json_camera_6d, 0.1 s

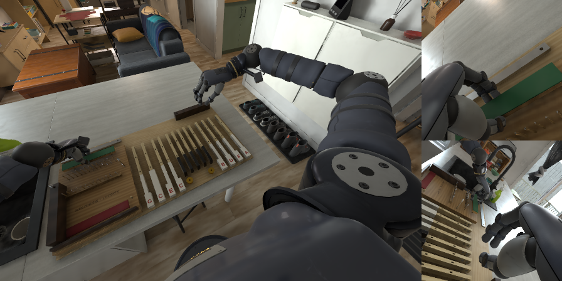R -26 -145 579, -41 66 63, -86 -5 -51, 13, tips 15 33 125, 24 61 125, 7 61 125, -10 41 66, -22 39 60. L -494 70 617, -1 57 82, 48 72 -50, 25, tips 15 -27 124, 24 -67 126, 7 -67 126, -10 -43 56, -22 -41 51. Base. Camera 1500, 0 -62 -79
{"right": {"position": [-0.026, -0.145, 0.579], "rotation": [0.309, 0.750, -0.586, -0.858, -0.046, -0.512], "gripper": 0.013, "thumb": [0.015, 0.033, 0.125], "index": [0.024, 0.061, 0.125], "middle": [0.007, 0.061, 0.125], "ring": [-0.010, 0.041, 0.066], "little": [-0.022, 0.039, 0.060]}, "left": {"position": [-0.494, 0.070, 0.617], "rotation": [0.875, -0.390, 0.286, 0.484, 0.719, -0.499], "gripper": 0.025, "thumb": [0.015, -0.027, 0.124], "index": [0.024, -0.067, 0.126], "middle": [0.007, -0.067, 0.126], "ring": [-0.010, -0.043, 0.056], "little": [-0.022, -0.041, 0.051]}, "base": [0.000, 0.000, 0.000]}

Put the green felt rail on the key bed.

{"right": {"position": [-0.026, -0.145, 0.579], "rotation": [0.309, 0.750, -0.585, -0.858, -0.046, -0.512], "gripper": 0.013, "thumb": [0.016, 0.034, 0.125], "index": [0.024, 0.060, 0.125], "middle": [0.007, 0.060, 0.125], "ring": [-0.010, 0.041, 0.065], "little": [-0.021, 0.039, 0.059]}, "left": {"position": [-0.494, 0.072, 0.619], "rotation": [0.877, -0.389, 0.283, 0.481, 0.722, -0.497], "gripper": 0.010, "thumb": [0.016, -0.044, 0.120], "index": [0.023, -0.058, 0.123], "middle": [0.006, -0.057, 0.122], "ring": [-0.010, -0.042, 0.056], "little": [-0.022, -0.041, 0.051]}, "base": [0.000, 0.000, 0.000]}
